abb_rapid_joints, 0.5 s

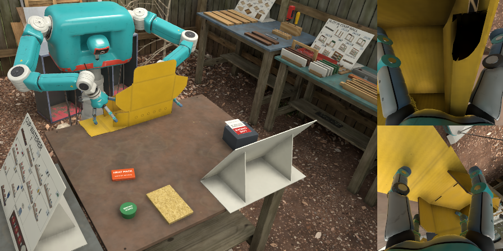R joints 57 39 -49 92 83 -77 -40, 482 -96 814, -3 46 -89, -8 88 46, 126, tips 0 -74 122, 74 0 123, 0 75 122, -74 0 122. L joints 69 50 -73 99 78 -79 20, 467 202 774, 1 -2 -100, -73 68 -2, 126, tips 0 96 107, 100 0 104, 0 -95 110, -105 0 99. Torso joints 372. Base. Camera 1822 -606 1706, -67 50 -55, 54 84 9
T_ROB_R: MoveAbsJ [57.0,38.9,-49.4,92.3,82.6,-77.1,-40.4], vmax, fine, tool0;
T_ROB_R: g_MoveTo 126.1;
T_ROB_R: Set_thumb [0.0,-73.5,122.3];
T_ROB_R: Set_index [73.5,0.0,122.9];
T_ROB_R: Set_middle [0.0,74.5,122.1];
T_ROB_R: Set_ring [-74.3,0.0,122.2];
T_ROB_L: MoveAbsJ [68.8,49.9,-73.3,98.8,78.1,-79.4,19.6], vmax, fine, tool0;
T_ROB_L: g_MoveTo 126.1;
T_ROB_L: Set_thumb [0.0,96.2,106.6];
T_ROB_L: Set_index [100.5,0.0,104.2];
T_ROB_L: Set_middle [0.0,-95.2,109.5];
T_ROB_L: Set_ring [-104.8,0.0,99.2];
Set_torso [372.2];
Set_base [0.0,0.0,0.0];

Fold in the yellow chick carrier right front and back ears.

T_ROB_R: MoveAbsJ [56.8,38.1,-49.4,91.4,82.6,-76.6,-40.8], vmax, fine, tool0;
T_ROB_R: g_MoveTo 110.8;
T_ROB_R: Set_thumb [0.0,-61.5,123.1];
T_ROB_R: Set_index [61.9,0.0,123.2];
T_ROB_R: Set_middle [0.0,62.1,123.3];
T_ROB_R: Set_ring [-62.6,0.0,123.3];
T_ROB_L: MoveAbsJ [68.2,49.2,-74.2,98.4,77.2,-79.0,19.4], vmax, fine, tool0;
T_ROB_L: Set_thumb [0.0,96.3,106.6];
T_ROB_L: Set_index [107.1,0.0,91.5];
T_ROB_L: Set_middle [0.0,-106.5,92.1];
T_ROB_L: Set_ring [-106.5,0.0,91.9];
